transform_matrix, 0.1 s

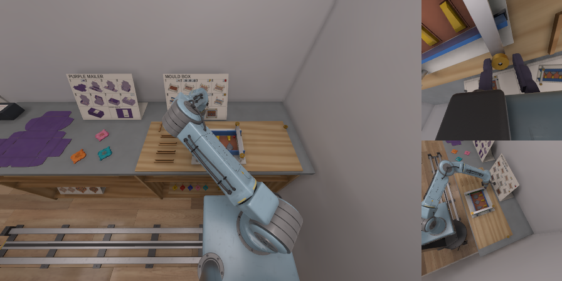R 618 247 92, 0 0 -100, 18 98 0, 33. Base. Head 0 54. Camera 13 184 741, 59 0 -81, 0 -100 0
matrix: -0.984 0.178 -0.001 0.618 0.178 0.984 0.005 0.247 0.002 0.005 -1.000 0.092; gripper: 0.033
base: 0.000 0.000 0.000
head: -0.003 0.942

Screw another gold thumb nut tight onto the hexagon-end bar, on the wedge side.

matrix: -0.985 0.173 -0.001 0.618 0.173 0.985 0.002 0.246 0.001 0.002 -1.000 0.092; gripper: 0.040
